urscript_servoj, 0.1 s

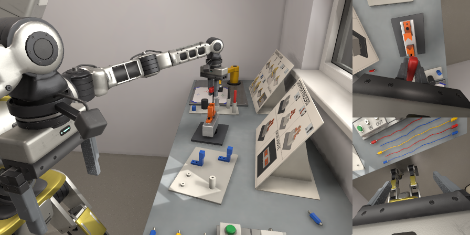R joints 120 47 -84 118 -58 103 -103, 320 -160 328, 0 0 -100, 0 -100 0, 110. L joints 87 71 -69 41 75 -101 -146, 395 666 190, 0 0 -100, -91 40 0, 17. Torso joints 356. Base. Camera 564 -375 577, -29 85 -43, 95 30 -4
servoj([2.0886, 0.8170, -1.4671, 2.0667, -1.0165, 1.8062, -1.8049]) # right
rq_move(0) # right
servoj([1.5097, 1.2416, -1.1978, 0.7085, 1.3144, -1.7554, -2.5481]) # left
rq_move(215) # left
set_torso([0.356])
set_base([0.000, 0.000, 0.0000])

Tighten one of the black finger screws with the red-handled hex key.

servoj([2.0888, 0.8161, -1.4671, 2.0661, -1.0164, 1.8064, -1.8045]) # right
servoj([1.5067, 1.2425, -1.1977, 0.7097, 1.3164, -1.7530, -2.5608]) # left
rq_move(255) # left
set_base([0.000, 0.000, 0.0004])
